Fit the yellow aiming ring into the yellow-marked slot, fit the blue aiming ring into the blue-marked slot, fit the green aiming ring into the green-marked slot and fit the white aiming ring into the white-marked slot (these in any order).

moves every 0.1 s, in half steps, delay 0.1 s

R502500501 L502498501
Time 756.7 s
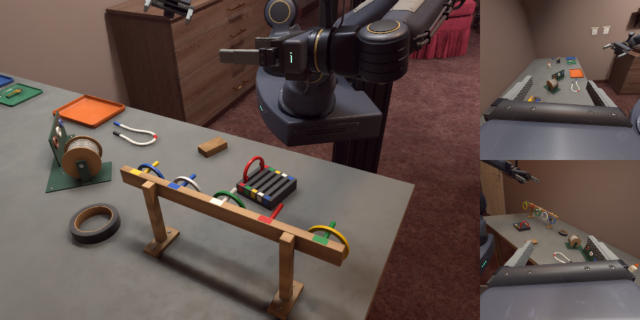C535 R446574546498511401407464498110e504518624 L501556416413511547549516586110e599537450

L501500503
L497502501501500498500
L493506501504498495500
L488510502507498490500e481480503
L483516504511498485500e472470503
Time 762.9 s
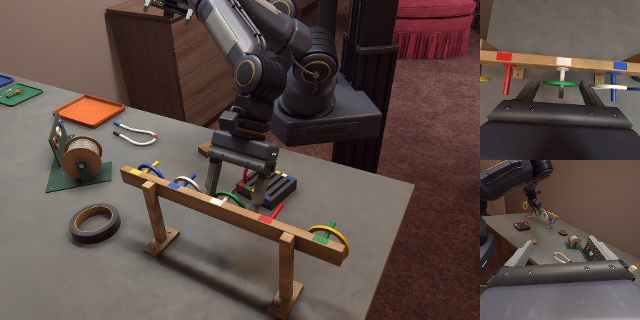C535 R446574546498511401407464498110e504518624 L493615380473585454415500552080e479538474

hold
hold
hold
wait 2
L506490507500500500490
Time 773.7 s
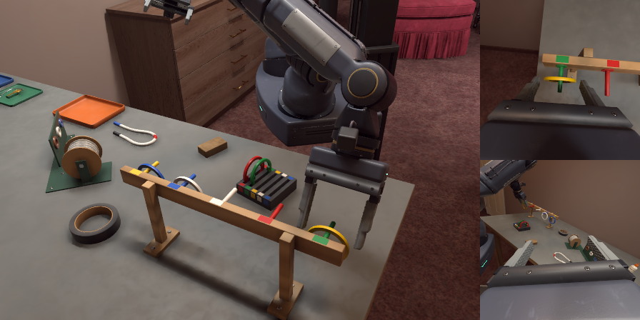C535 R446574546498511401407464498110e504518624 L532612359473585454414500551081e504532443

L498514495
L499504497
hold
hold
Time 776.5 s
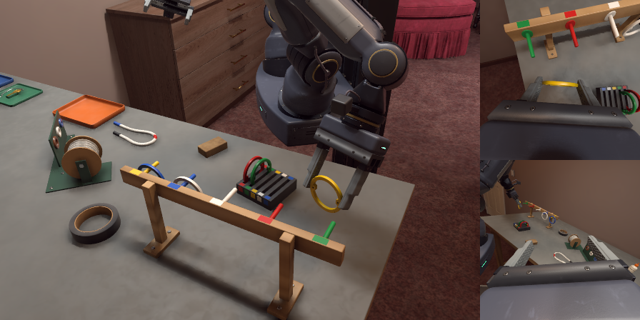C535 R446574546498511401407464498110e504518624 L533610384457585469442500581069e515520452

L479498543500540500500e512490507
L478496545500540500500
L478496545500540500500
L479498543500540500500
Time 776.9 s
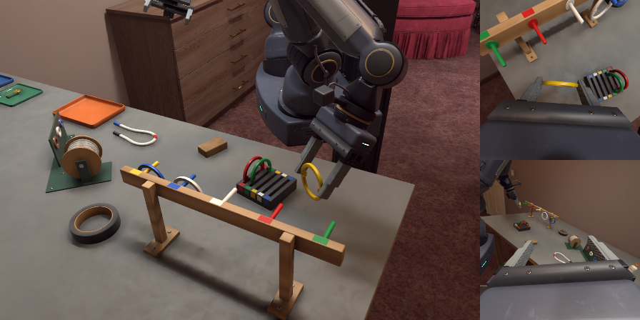C535 R446574546498511401407464498110e504518624 L529610392450585481465500594069e516518454

L477498542502540501500
L477498542502540501500
L478498545500540500500
L478498545500540500500
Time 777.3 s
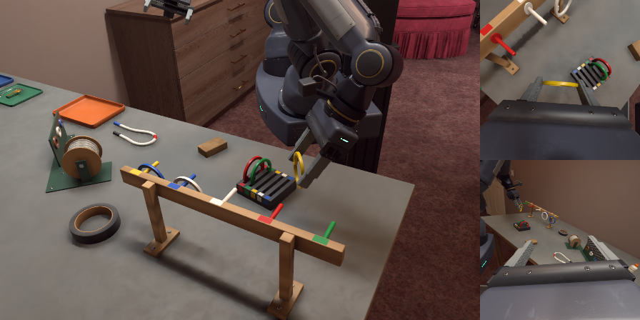C535 R446574546498511401407464498110e504518624 L523610402447585498497500600069e519515457

L479498543500540500500e496498509
L480500541502540501500
L479502543502540501500
L479504543500540500500
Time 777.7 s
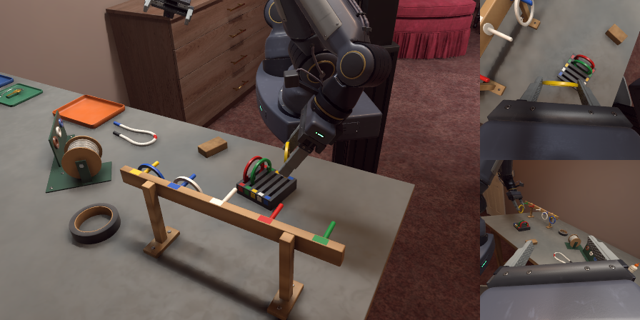C535 R446574546498511401407464498110e504518624 L519610410448585512522500598069e518515458

L479506543500540500500
L479506543500540500500
L479508543500538500500
L480508541500536500500
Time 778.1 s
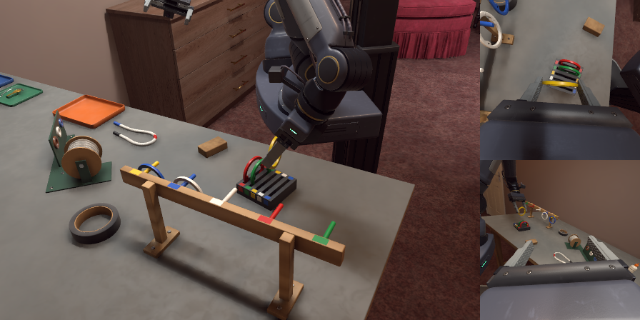C535 R446574546498511401407464498110e504518624 L514612420455585528553500585069e518514461

L486506531502526501500
L490504522502516501500e491502505
L497502512500508500500e492502503
Le497500503
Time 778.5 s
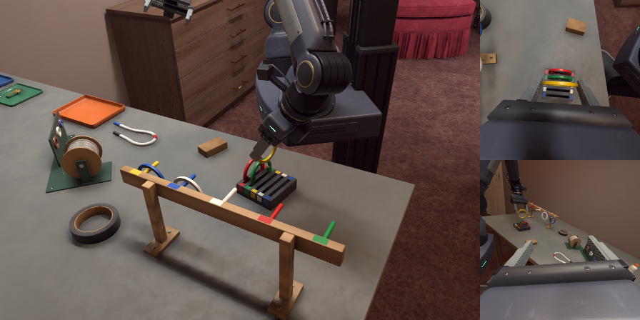C535 R446574546498511401407464498110e504518624 L511613426461585536566499575069e516514463

hold
hold
hold
L500510500
L500524500499498502500
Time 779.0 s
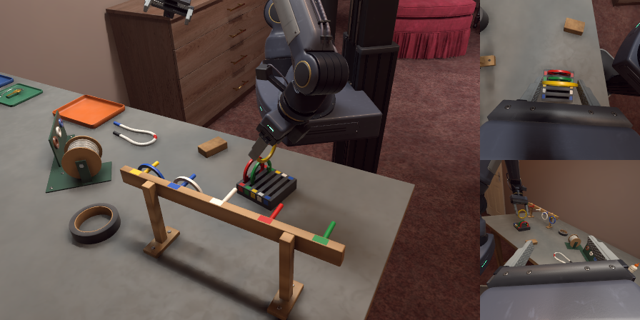C535 R446574546498511401407464498110e504518624 L511613426461585536567499574069e516514463

L502540501
L503552499
L503550499
L502542501
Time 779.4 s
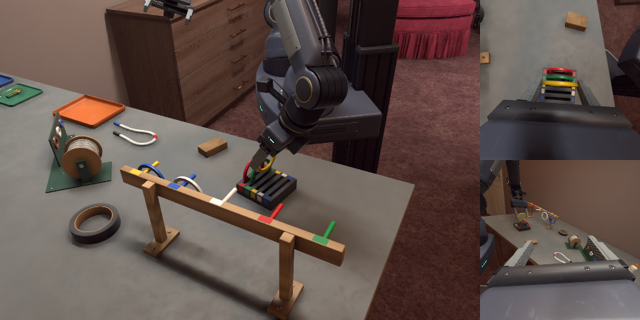C535 R446574546498511401407464498110e504518624 L510621426460584536566500575069e514517457

L504532502497500501500
L502524501
L502520501
L502518501500500500500
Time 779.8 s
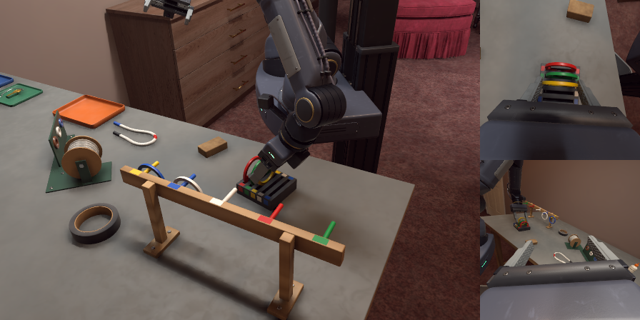C535 R446574546498511401407464498110e504518624 L511629426460585535566501575069e511521452

L502516501
L500512500
L502506501
hold
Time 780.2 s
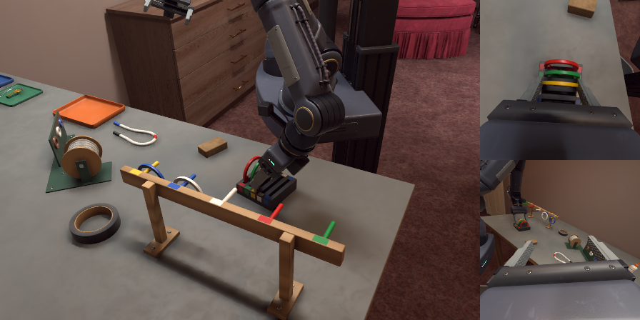C535 R446574546498511401407464498110e504518624 L510633426460585535566500575069e509524449

hold
L502500501500500500512
hold
hold
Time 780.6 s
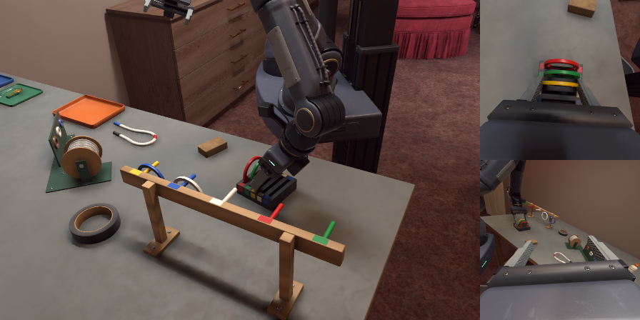C535 R446574546498511401407464498110e504518624 L511633426459584535566501575070e509524449

hold
L502492501e495498507
L502480501
L501460503
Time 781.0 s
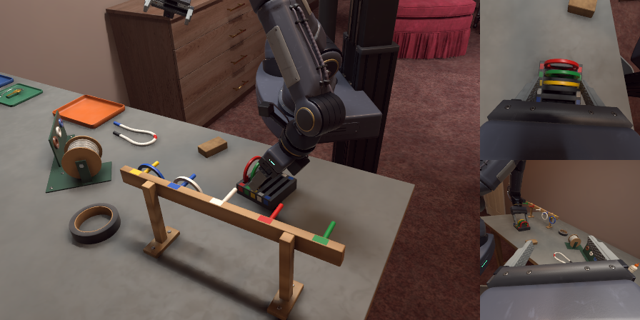C535 R446574546498511401407464498110e504518624 L510631426460584535566501575081e509523451

L502438501
L498428499500492500500e539456552
L495432496500480500500e533462554
L492444494500470500500
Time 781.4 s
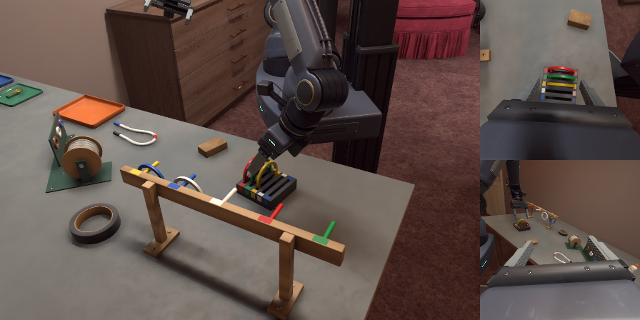C535 R446574546498511401407464498110e504518624 L510619425458585533563501578081e515516458

L490456493502464501500
L484464491502460501500
L481470488500460500500
L480474485500460500500
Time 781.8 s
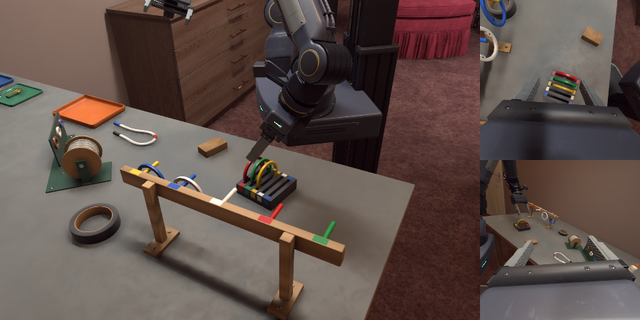C535 R446574546498511401407464498110e504518624 L507610423451585521540500592081e516512468

L479476482500462500500
L476478481502460501500
L474482480502460501500
L472486479500460500500
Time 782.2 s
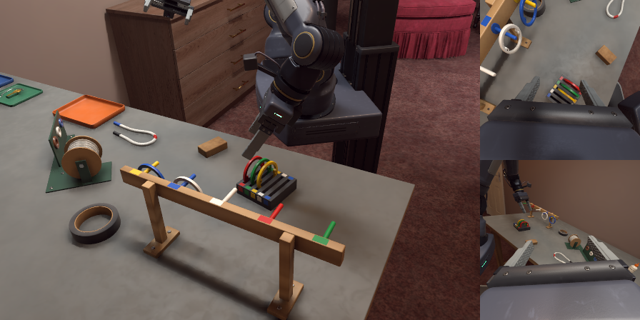C535 R446574546498511401407464498110e504518624 L502606420447585507512500599081e508514475

L472490479499462502500
L473490477499462502500
L473490477500462500500
L471490477500460500500
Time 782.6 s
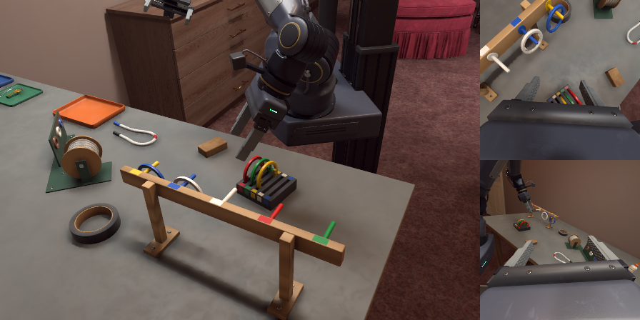C535 R446574546498511401407464498110e504518624 L495603414448585490481500598081e498519484

L473492477500460500500
L473494477500460500500
L474494475500462500500e456536536
L472496475500460500500
